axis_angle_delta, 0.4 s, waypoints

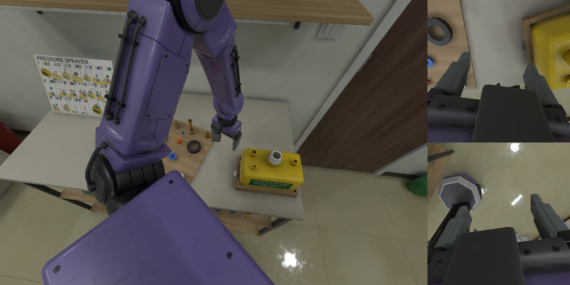R 416 -569 465, 0 0 -100, 0 -100 0, 94. L 394 316 176, 0 0 -100, 23 -97 1, 85. Base. Head 48 56. Camera 98 52 747, 37 42 -83, 74 -67 0

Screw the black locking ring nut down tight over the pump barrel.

right position: 0.0 0.0 0.0; rotation: -1.00 0.00 0.09 0.1
left position: -5.2 13.4 -9.0; rotation: 0.00 0.01 1.00 22.9
base: 0.0 0.0 0.0
